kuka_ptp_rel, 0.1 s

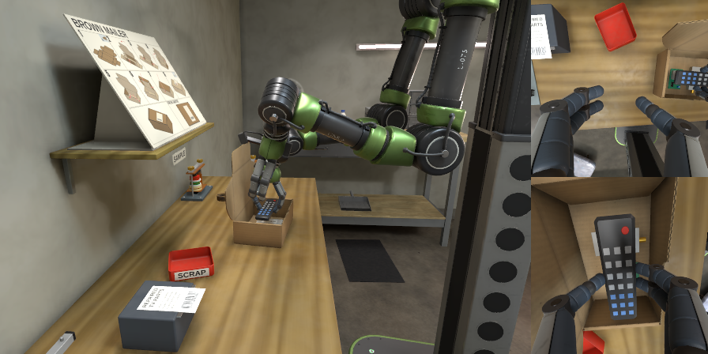R joints -30 10 78 -23 -55 -143, 535 1 87, -1 -1 -100, -100 -1 1, 39, tips 0 -27 145, 12 29 146, -12 28 147. L joints 17 0 114 45 -107 84, 488 254 233, 26 0 -97, -1 -100 0, 44, tips 0 31 145, 12 -30 146, -12 -30 146. Torso joints 780. Base. Camera 287 1017 498, 23 -93 -28, -97 -24 -1

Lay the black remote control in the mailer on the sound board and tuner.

R: PTP_REL {A1 0.05, A2 0.35, A3 -2.00, A4 -0.62, A5 1.51, A6 0.90}
R: GRIP(23.8)
L: GRIP(44.0)
